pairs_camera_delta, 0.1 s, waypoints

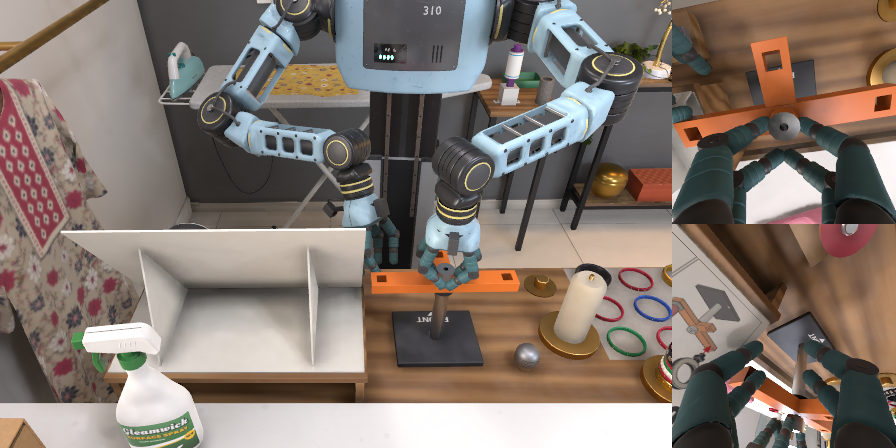R 76 74 926, 26 94 22, 60 -33 72, 42, tips 19 -29 131, 19 29 131, -19 29 131, -19 -29 131. L 187 91 841, 3 79 61, 98 9 -16, 25, tips 18 20 130, 19 -21 131, -19 -6 126, -19 7 126. Base. Camera 780, -2 -79 -61

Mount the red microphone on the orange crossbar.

R: position x=+0 y=+0 z=-1 rotation rx=-0.1 ry=-0.5 rz=+0.0 grip=-1 thumb thumb_x=+0 thumb_y=+0 thumb_z=+0 index index_x=+0 index_y=+0 index_z=+0 middle middle_x=+0 middle_y=+0 middle_z=+0 ring ring_x=+0 ring_y=-1 ring_z=+0 | L: position x=-13 y=-6 z=+7 rotation rx=+1.2 ry=+39.5 rz=+30.7 grip=-14 thumb thumb_x=+0 thumb_y=-5 thumb_z=-1 index index_x=+0 index_y=+7 index_z=-2 middle middle_x=+0 middle_y=-7 middle_z=+3 ring ring_x=+0 ring_y=+8 ring_z=+3 | base forward=+0 left=+0 turn_left=+0.0
